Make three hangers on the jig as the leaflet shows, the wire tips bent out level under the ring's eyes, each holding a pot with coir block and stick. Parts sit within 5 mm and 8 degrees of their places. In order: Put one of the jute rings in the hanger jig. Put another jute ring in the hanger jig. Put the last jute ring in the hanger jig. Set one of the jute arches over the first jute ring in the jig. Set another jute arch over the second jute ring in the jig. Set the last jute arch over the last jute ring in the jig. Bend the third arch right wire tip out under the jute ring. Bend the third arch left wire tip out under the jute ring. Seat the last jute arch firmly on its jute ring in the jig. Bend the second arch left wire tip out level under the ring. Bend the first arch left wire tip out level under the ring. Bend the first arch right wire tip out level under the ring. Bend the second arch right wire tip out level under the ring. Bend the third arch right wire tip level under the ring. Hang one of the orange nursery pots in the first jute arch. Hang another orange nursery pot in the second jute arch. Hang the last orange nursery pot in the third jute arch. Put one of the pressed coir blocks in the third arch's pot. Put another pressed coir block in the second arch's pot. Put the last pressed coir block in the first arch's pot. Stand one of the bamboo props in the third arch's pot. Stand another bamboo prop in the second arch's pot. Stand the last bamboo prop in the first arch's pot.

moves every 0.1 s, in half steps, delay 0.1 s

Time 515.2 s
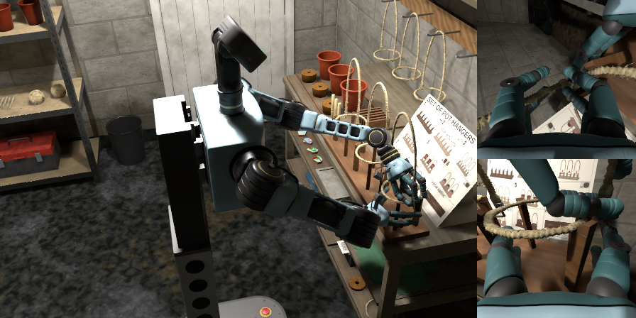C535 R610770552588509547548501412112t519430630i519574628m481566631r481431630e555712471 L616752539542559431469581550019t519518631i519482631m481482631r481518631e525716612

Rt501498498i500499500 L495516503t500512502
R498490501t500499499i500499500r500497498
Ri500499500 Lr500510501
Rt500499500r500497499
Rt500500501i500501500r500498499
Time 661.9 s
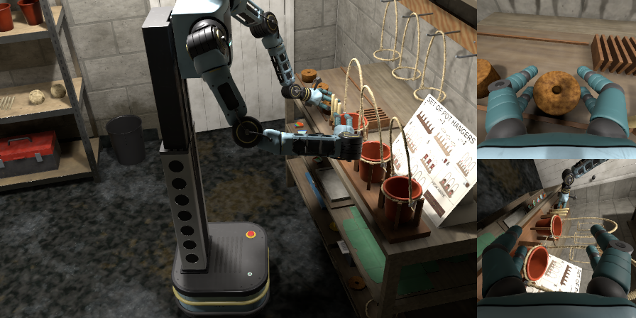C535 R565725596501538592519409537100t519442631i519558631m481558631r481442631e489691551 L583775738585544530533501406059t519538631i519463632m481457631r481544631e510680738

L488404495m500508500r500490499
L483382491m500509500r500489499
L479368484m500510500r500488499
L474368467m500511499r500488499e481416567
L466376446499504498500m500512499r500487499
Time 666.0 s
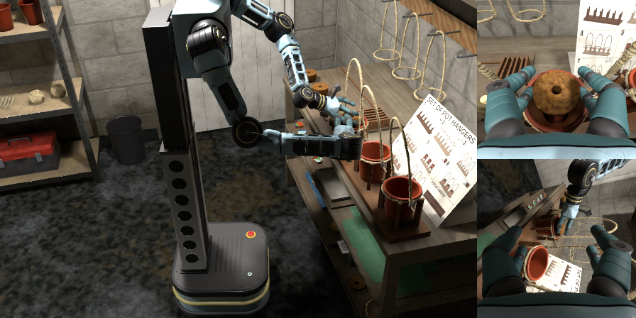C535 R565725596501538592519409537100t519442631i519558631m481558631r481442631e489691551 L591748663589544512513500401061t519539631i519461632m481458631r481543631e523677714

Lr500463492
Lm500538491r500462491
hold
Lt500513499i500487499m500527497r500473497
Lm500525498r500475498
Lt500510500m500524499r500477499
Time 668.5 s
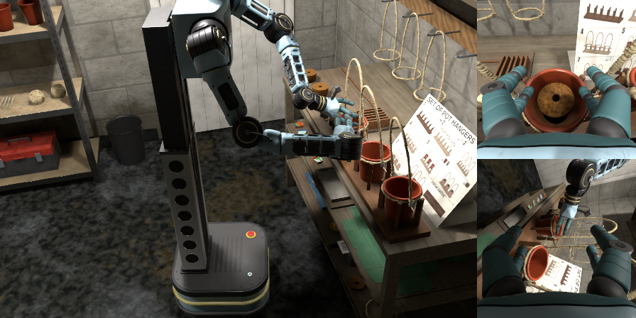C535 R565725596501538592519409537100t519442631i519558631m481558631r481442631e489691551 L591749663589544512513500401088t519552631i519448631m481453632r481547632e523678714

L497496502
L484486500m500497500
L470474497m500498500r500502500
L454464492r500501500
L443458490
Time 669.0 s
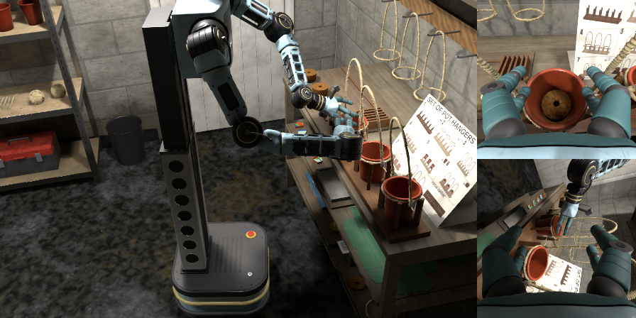C535 R565726596501538592519409537100t519442631i519558631m481558631r481442631e489691551 L589747662589544512513500401088t519552631i519448631m481448631r481552631e523676716

L436456489
L432456487
L436462489
L448468491
L466480494
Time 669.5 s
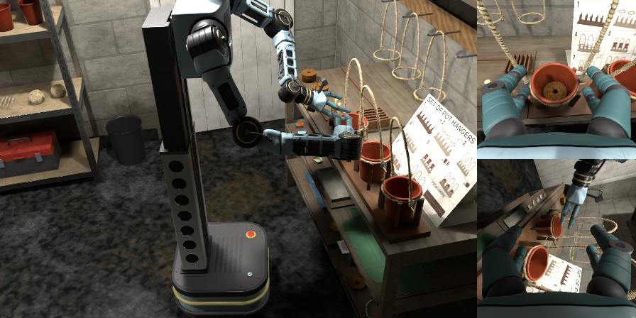C535 R565725596501538592519409537100t519442631i519558631m481558631r481442631e489691551 L577739660589544511513500401088t519552631i519448631m481448631r481552631e523675719

hold
hold
L496498500
hold
hold
B499504500
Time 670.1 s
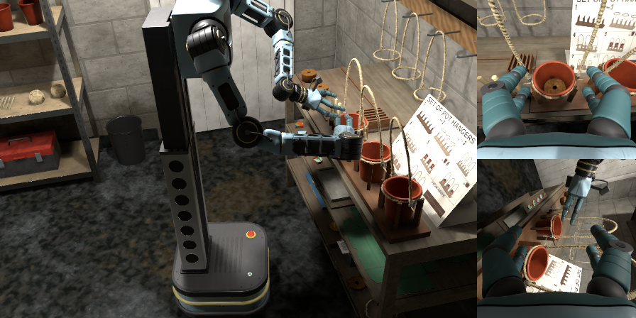C535 R565725596501538592519409537100t519442631i519558631m481558631r481442631e489691551 L573737659589544512513500401088t519552631i519448631m481448631r481552631e523675720

B496516500
B492530500
B489538500
B490536500
B493524500
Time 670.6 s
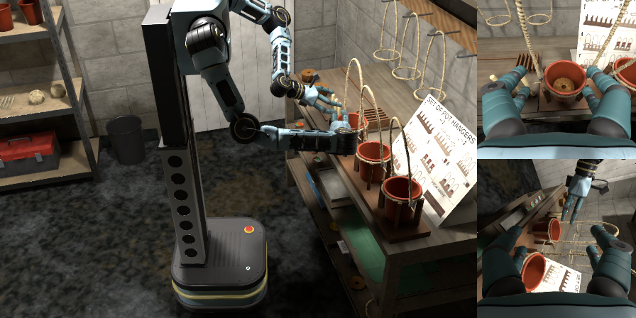C535 R562725610501538592519409537100t519442631i519558631m481558631r481442631e485691566 L570737673589544512513500401088t519552631i519448631m481448631r481552631e520675735

hold
hold
hold
hold
hold
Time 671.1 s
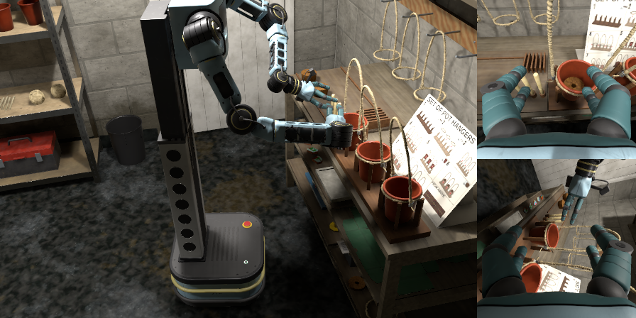C535 R561726611501537593519409537100t519442631i519558631m481558631r481442631e485691568 L569737674589544512513501401088t519552631i519448631m481448631r481552631e519675737

hold
hold
hold
L500500496
hold
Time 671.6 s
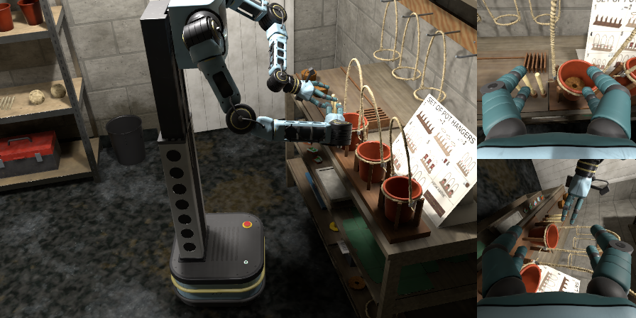C535 R561725614501538592519409537100t519442631i519558631m481558631r481442631e485691568 L569737676589544512513500401088t519552631i519448631m481448631r481552631e519675737

hold
hold
hold
L494500525t500503500i500497500m500497500r500503500
L489500548
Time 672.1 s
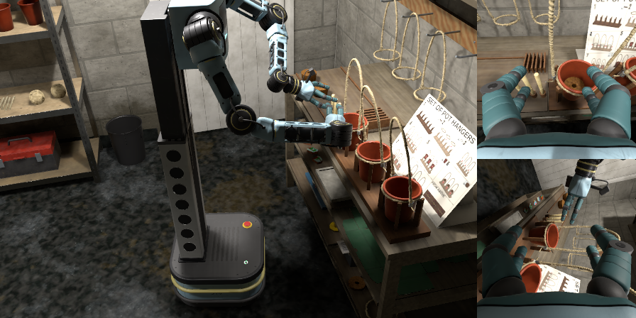C535 R561725613501538592519409537100t519442631i519558631m481558631r481442631e485691568 L569737677589544512513500401088t519552631i519448631m481448631r481552631e519675738

L481500578500498500500r500503500
L477500602
L472502621500496500500
L469502629
L468502635500496500500
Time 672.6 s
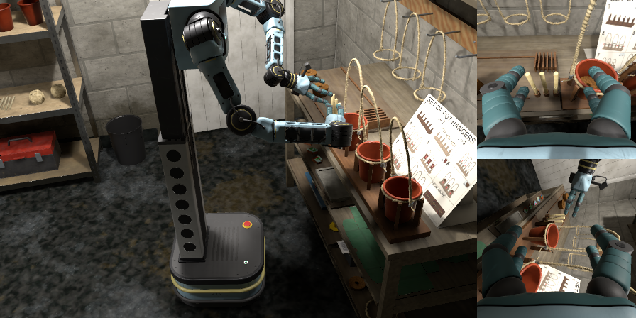C535 R561725613501538592519409537100t519442631i519558631m481558631r481442631e485691568 L566737692589544512514500401093t519555631i519445631m481446631r481555631e516672750

L468502635500496500500
L468502635500494500500
L468502635
L467502638502496499500
L467502638502496499500
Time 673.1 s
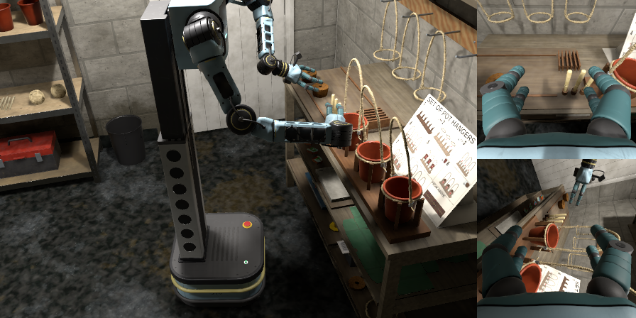C535 R561725613501538592519409537100t519442631i519558631m481558631r481442631e485691568 L559738722588544514516500401093t519555631i519445631m481445631r481555631e502662773

L469502637
L472506635500494500500e412462556
L481516634500494500500e422474541
L494530631500492500500
L512546623500490500500
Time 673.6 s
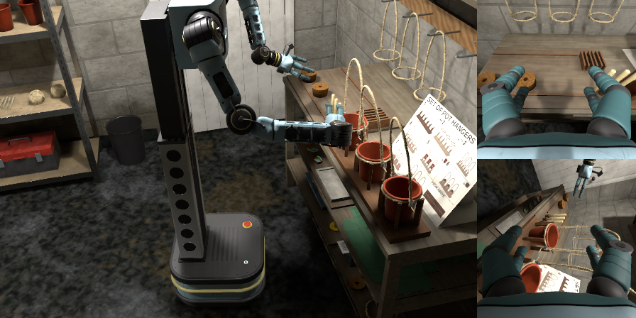C535 R561725614501538592519409537100t519442631i519558631m481558631r481442631e485690568 L554739747588544517519500402093t519555631i519445631m481445631r481555631e488655783

L531562612500488500500
L549576594500486500500
L559584581500486500500
L562582566500486500500
L557576553500488500500
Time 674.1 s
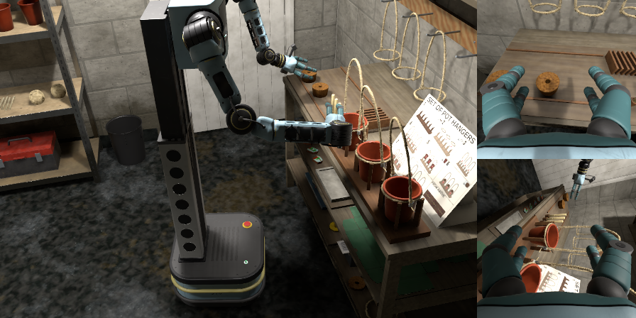C535 R561725614501538592519409537100t519442631i519558631m481558631r481442631e485691568 L563754772587544524527499404093t519555631i519445631m481445631r481555631e491662779

L547562540501490502500
L536548530501492502500
L522530517
L510514506500496500500
L503504501
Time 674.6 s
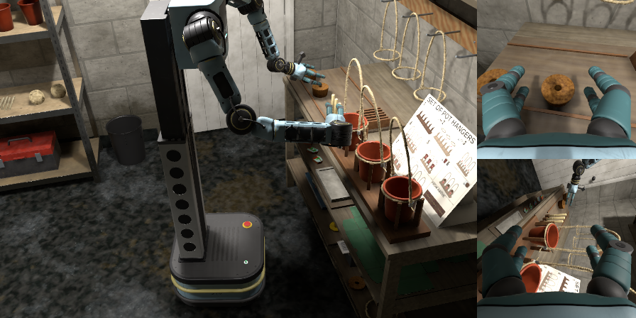C535 R561725614501538592519409537100t519442631i519558631m481558631r481442631e485691568 L571765779585544529532500405093t519555631i519445631m481445631r481555631e496670772

hold
hold
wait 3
L498498497
hold
hold
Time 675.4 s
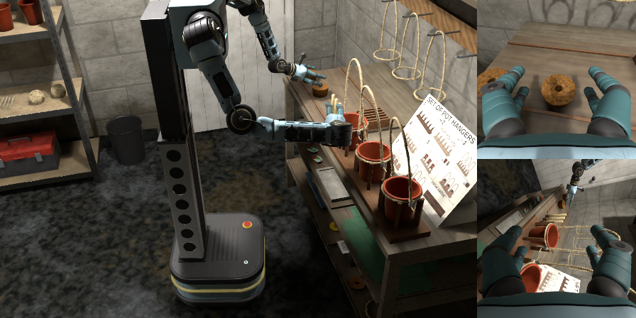C535 R561725614501538592519409537100t519442631i519558631m481558631r481442631e485691568 L571765779585544530533500406093t519555631i519445631m481445631r481555631e497670772

hold
L507514500
L518528503
L524540502
L524542505t500494500i500506500m500505500r500495500
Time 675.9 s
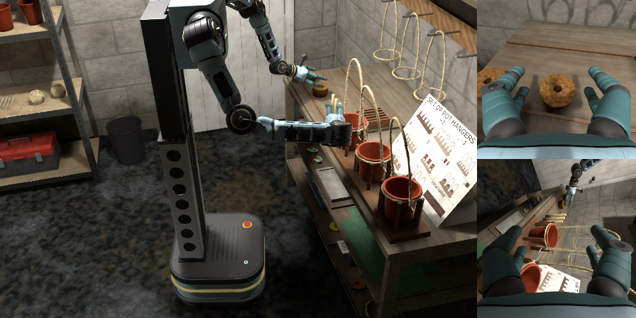C535 R561725614501538592519409537100t519442631i519558631m481558631r481442631e485691568 L573768780585544530533500406093t519555631i519445631m481445631r481555631e497672770

L520542502t500488500i500512500m500512500r500489500
L515540503t500488500r500489500
L508528502t500490500i500511500m500511500r500489500
Lt500495500i500504500m500504500r500496500
Lt500497500i500504500m500499500r500502500
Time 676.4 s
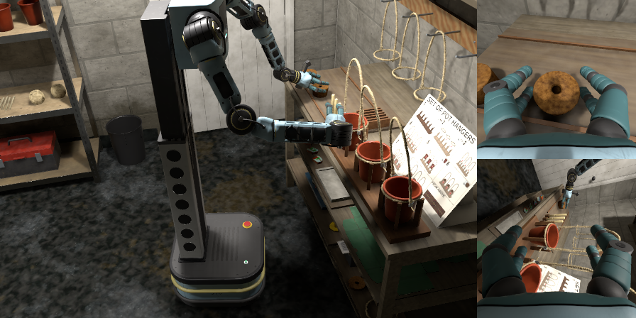C535 R561725614501538592519409537100t519442631i519558631m481558631r481442631e485691568 L577776780585544530533500406065t519540631i519459631m481456631r481545631e499682759

Lt500498500i500504500m500505500r500495500
Lt500495500i500509500m500511500r500489500
Lt500493499i500512499m500515499r500484499
Lt500494499
Lt500504500i500495500m500505500r500495500
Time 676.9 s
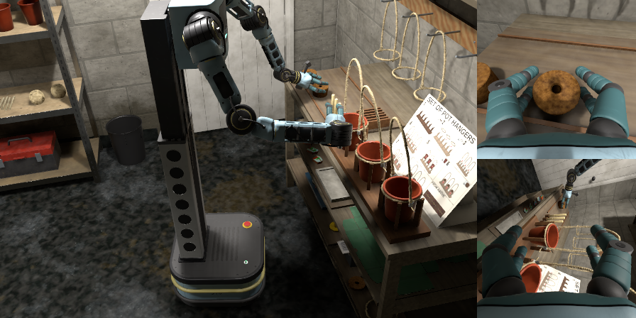C535 R561725614501538592519409537100t519442631i519558631m481558631r481442631e485691568 L577777780585544530533500406047t519533630i519470631m481457631r481543631e499682759

L497486499r500494500
L494462497m500506500r500493500
L491432496m500508500r500492500e501432564
L487402494m500509500r500491500
L482382490r500490500
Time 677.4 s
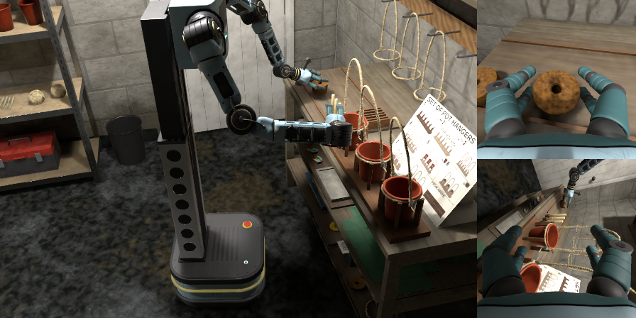C535 R561725614501538592519409537100t519442631i519558631m481558631r481442631e485691568 L576770780585544530533500406061t519539631i519462631m481456631r481544631e499677764

L478368483m500510499r500489499
L474366467499502498500m500511499r500488499
L467374443499504498500m500512499
L460396417501506497500m500513499r500487499
L456422394501508497500m500514499
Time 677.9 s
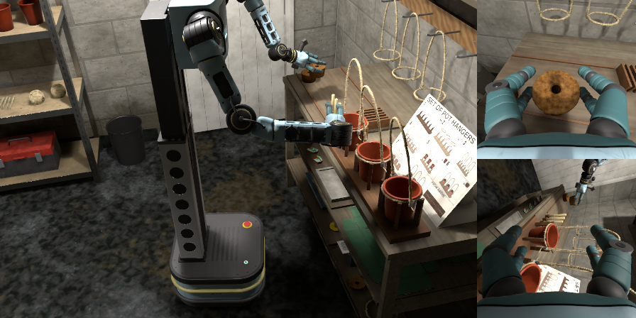C535 R561725614501538592519409537100t519442631i519558631m481558631r481442631e485691568 L571745774585545529533500406061t519539631i519462631m481456631r481543631e492658781

L452446380501510497500m500515499r500486499
L452464371502510499500m500516499r500485499e514508492
L453476365500510500500e531518482
L457484360500510500500m500517499r500484499
L465488358500510500500m500518499r500483499
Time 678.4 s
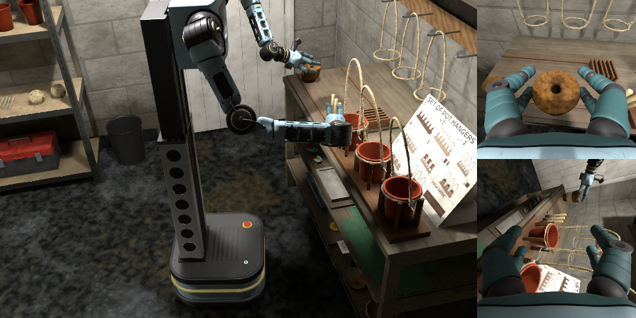C535 R561725614501538592519409537100t519442631i519558631m481558631r481442631e485691568 L562736749586544524527500404061t519539631i519462631m481457631r481543631e490655782

L474492357499510498500m500519499
L485494356499510498500m500520499r500482499
L496496356500510500500r500481499
L508500356500510500500m500521498r500480499
L518502357500510500500m500521498
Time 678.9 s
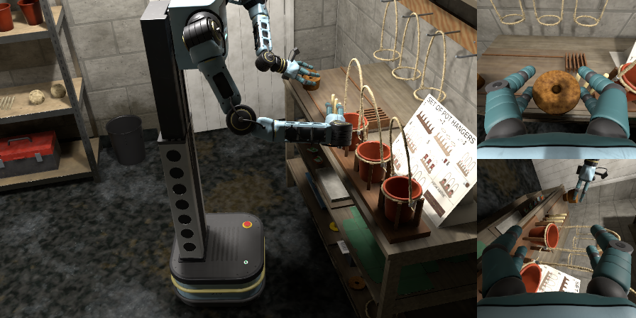C535 R561725614501538592519409537100t519442631i519558631m481558631r481442631e485691568 L559735719588544519521500402061t519539631i519462631m481457631r481543631e501665772

L522504364500510500500m500522498r500479498
L524504375500510500500m500523498r500478498e549534411
L520502393r500477498e541524420
L516502414498508501500m500524497r500476497
L509500441
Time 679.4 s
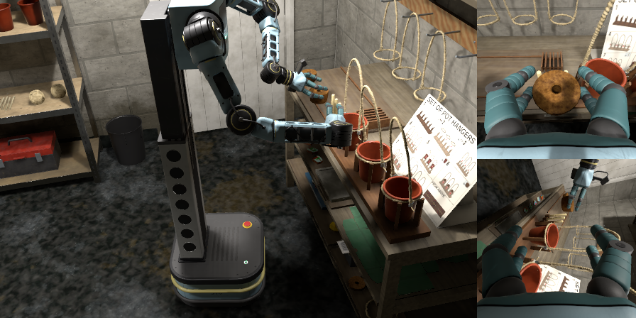C535 R561725613501538592519409537100t519442631i519558631m481558631r481442631e485691568 L564736692589544513515501401061t519539631i519462631m481458631r481543631e513674751

L504498467m500525497r500475497
Lm500526497r500474497
Lm500526496
L498500501m500527496r500473496
Lr500472496
Lm500528496
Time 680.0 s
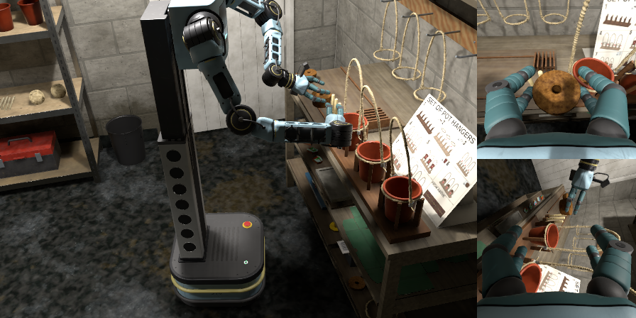C535 R561725613501538592519409537100t519442631i519558631m481558631r481442631e485691568 L564736687589544512513500401061t519539631i519462631m481458631r481543631e515675748

Lm500529495r500471495 B500499500
Lr500470495 B501498500
Lm500530495 B501496500
Lr500469495 B501495500
Lm500531494r500469494 B502494500
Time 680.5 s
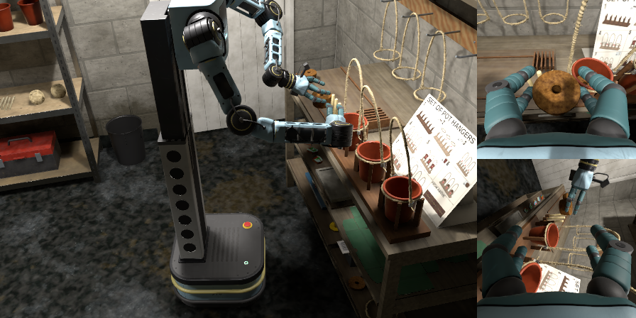C535 R561725612501538592519409537100t519442631i519558631m481558631r481442631e485691567 L565736686589544511513500401061t519539631i519462631m481458631r481543631e515675747

Lm500532494r500468494 B502492500
Lr500467494 B502491500
Lm500533494 B502491500
Lm500533493r500466493 B503491499
L498498501m500534493 B503490499
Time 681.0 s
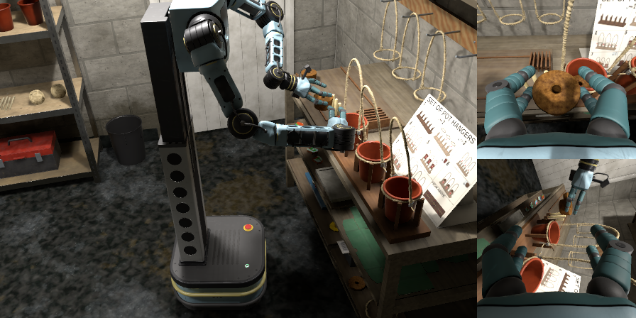C535 R562725608501538592519409537100t519442631i519558631m481558631r481442631e486691563 L566736682589544511513500401061t519539631i519462631m481458631r481542631e516675743

Lr500465493 B502490500
Lm500535492 B502491500
Lr500464492 B502491500
Lm500536492 B502492500
Lr500463492 B502493500
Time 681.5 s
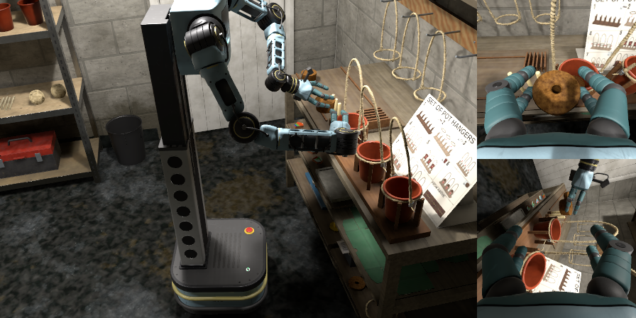C535 R563725602501538592519409537100t519442631i519558631m481558631r481442631e487691557 L567736676589544511513500401061t519539631i519462631m481458631r481542631e517675737

Lm500537491r500462491 B502494500
B501495500
Lm500538491r500461491
Lm500538490r500461490 B500499500
Lm500539490r500460490
